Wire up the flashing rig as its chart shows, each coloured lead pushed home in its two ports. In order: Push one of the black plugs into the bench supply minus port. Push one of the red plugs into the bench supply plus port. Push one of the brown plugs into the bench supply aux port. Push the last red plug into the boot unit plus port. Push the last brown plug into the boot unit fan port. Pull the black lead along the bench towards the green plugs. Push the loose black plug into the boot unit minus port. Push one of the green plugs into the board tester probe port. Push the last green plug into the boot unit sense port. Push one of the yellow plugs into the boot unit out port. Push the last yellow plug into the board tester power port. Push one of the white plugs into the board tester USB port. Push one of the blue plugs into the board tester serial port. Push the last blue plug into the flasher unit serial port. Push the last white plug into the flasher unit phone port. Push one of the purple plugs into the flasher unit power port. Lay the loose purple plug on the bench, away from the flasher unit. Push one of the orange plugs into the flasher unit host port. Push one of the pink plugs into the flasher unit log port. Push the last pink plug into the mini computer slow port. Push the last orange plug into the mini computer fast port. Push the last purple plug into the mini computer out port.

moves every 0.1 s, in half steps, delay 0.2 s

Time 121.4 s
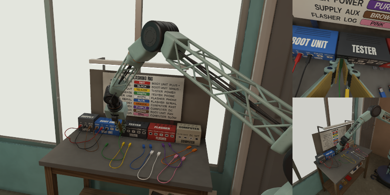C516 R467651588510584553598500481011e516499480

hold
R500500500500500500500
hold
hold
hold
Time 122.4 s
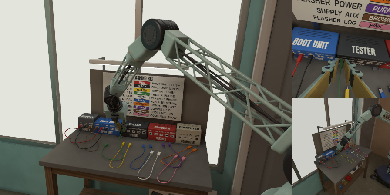C516 R466647587510582556598500482021e516494477

R445506424
R446506426
R447508431500500500500
R454508437
R465506448498498499500
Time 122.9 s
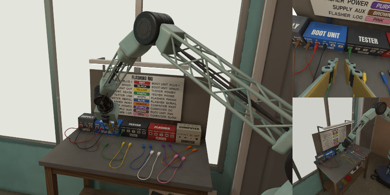C516 R452646568510582557599500483021e506493465

R476504466
R489502487
hold
hold
R498524499500504500500
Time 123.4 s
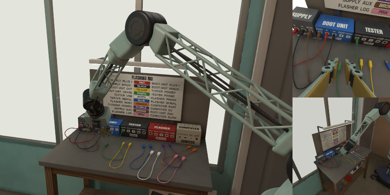C516 R445647559510582557599500484021e502493460

R498546501500510500500
R496560501500510500500
R498554501500506500500
R499542498
R500530500
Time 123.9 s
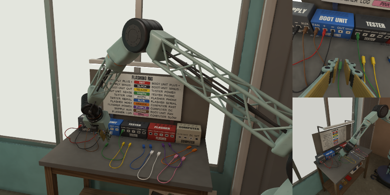C516 R445656559513582555597499478021e498503463

R500514500501500502500
R500506500
hold
hold
hold
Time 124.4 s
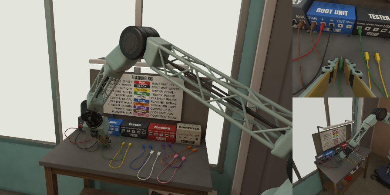C516 R445662559513582556597500477021e497505463

hold
R498500499
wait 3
R500500500500500500479
hold
hold
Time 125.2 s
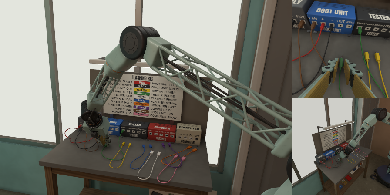C516 R444662559513582555597500477021e497505463

hold
hold
hold
R500482500
R500450500
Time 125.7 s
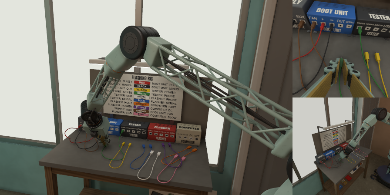C516 R445662559513582555597500477011e497505463

R504426509
R511424526498500499500
R522446552499498498500
R534478578498496499500
R537506590500494500500
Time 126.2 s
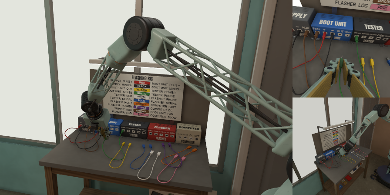C516 R446647562512582556598500478011e503495463

R534520585502494501500
R523520565
R513526543
R506524523504498501500
hold
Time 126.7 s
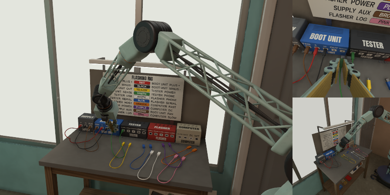C516 R454649583511583554598499481011e509502475

R500502500
hold
hold
hold
R499500504
